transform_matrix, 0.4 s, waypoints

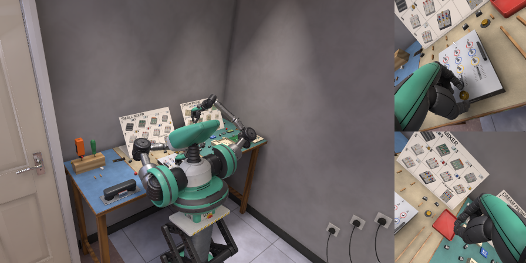R 470 -335 292, 2 1 -100, 98 17 2, 0, tips 15 42 123, 17 53 125, 7 44 68, -10 41 61, -21 41 55. L 353 -158 47, 0 0 -100, -98 -18 0, 13, tips 15 -27 124, 15 -66 126, 6 -43 74, -10 -40 66, -22 -39 60. Base. Camera -785 764 1065, 66 -60 -45, -63 -77 8
right matrix: -0.174 0.985 0.021 0.470 0.985 0.174 0.006 -0.335 0.002 0.022 -1.000 0.292; gripper: 0.000; thumb: 0.015 0.042 0.123; index: 0.017 0.053 0.125; middle: 0.007 0.044 0.068; ring: -0.010 0.041 0.061; little: -0.021 0.041 0.055
left matrix: 0.181 -0.984 0.000 0.353 -0.984 -0.181 -0.005 -0.158 0.005 0.001 -1.000 0.047; gripper: 0.013; thumb: 0.015 -0.027 0.124; index: 0.015 -0.066 0.126; middle: 0.006 -0.043 0.074; ring: -0.010 -0.040 0.066; little: -0.022 -0.039 0.060
base: 0.000 0.000 0.000

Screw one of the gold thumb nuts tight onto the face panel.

right thumb: 0.015 0.044 0.122; index: 0.018 0.050 0.125; little: -0.021 0.040 0.055
left matrix: 0.180 -0.984 -0.001 0.353 -0.984 -0.180 -0.004 -0.158 0.004 0.001 -1.000 0.047; gripper: 0.006; thumb: 0.015 -0.028 0.125; index: 0.016 -0.057 0.126; middle: 0.006 -0.043 0.075; ring: -0.010 -0.040 0.067; little: -0.021 -0.039 0.060
